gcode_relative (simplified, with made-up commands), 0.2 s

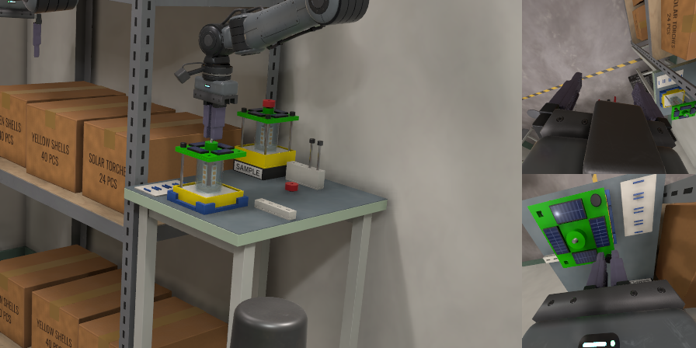R 256 -158 925, 0 0 -100, 86 51 0, 12. L 392 279 1072, 0 0 -100, 0 -100 0, 94. Base. Camera -1610 219 1339, 94 -25 -25, -24 -97 8

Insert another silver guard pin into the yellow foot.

T1 G91 G1 X0.2 Y-0.1 Z-5.2 A0.0 B0.0 C0.0 S22.1
